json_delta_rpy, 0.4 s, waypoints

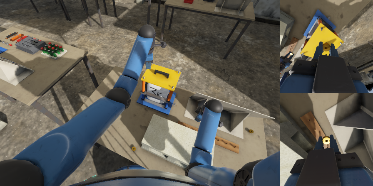R 454 -382 144, 18 -9 -98, 74 -65 19, 24. L 690 -44 387, 19 -8 -98, 98 8 18, 26. Base. Head 0 54. Camera 105 5 910, 58 0 -81, 0 -100 0

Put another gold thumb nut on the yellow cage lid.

{"right": {"position": {"x": -1.2, "y": -2.9, "z": -0.7}, "rotation": {"roll": 0.3, "pitch": -0.2, "yaw": 0.0}, "grip": 0.00}, "left": {"position": {"x": -1.4, "y": -3.7, "z": 0.6}, "rotation": {"roll": 0.3, "pitch": -0.1, "yaw": 0.0}, "grip": 0.00}, "base": {"forward": 8.7, "left": 19.7, "turn_left": 1.7}}
